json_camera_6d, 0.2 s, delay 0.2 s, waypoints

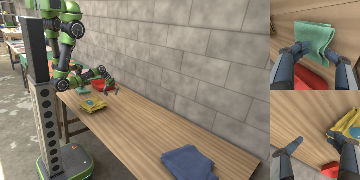R -209 34 1526, 3 88 47, -100 3 1, 65, tips 0 -42 146, 12 40 147, -12 41 147. L -623 -28 2010, 25 97 -5, -54 18 82, 30, tips 0 24 145, 12 -23 147, -12 -23 146. Base. Camera 850, 7 -92 -39
{"right": {"position": [-0.209, 0.034, 1.526], "rotation": [0.009, 0.473, -0.881, -0.999, 0.032, 0.007], "gripper": 0.065, "thumb": [0.000, -0.042, 0.146], "index": [0.012, 0.040, 0.147], "middle": [-0.012, 0.041, 0.147]}, "left": {"position": [-0.623, -0.028, 2.010], "rotation": [-0.801, 0.176, -0.572, -0.545, 0.183, 0.818], "gripper": 0.030, "thumb": [0.000, 0.024, 0.145], "index": [0.012, -0.023, 0.147], "middle": [-0.012, -0.023, 0.146]}, "base": [0.000, 0.000, 0.000]}

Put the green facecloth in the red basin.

{"right": {"position": [-0.209, 0.034, 1.526], "rotation": [0.016, 0.471, -0.882, -0.999, 0.036, 0.001], "gripper": 0.066, "thumb": [0.000, -0.042, 0.146], "index": [0.012, 0.041, 0.147], "middle": [-0.012, 0.041, 0.147]}, "left": {"position": [-0.635, -0.036, 2.025], "rotation": [-0.800, 0.179, -0.573, -0.589, -0.049, 0.807], "gripper": 0.029, "thumb": [0.000, 0.025, 0.146], "index": [0.012, -0.023, 0.146], "middle": [-0.012, -0.023, 0.146]}, "base": [-0.001, 0.000, 0.000]}
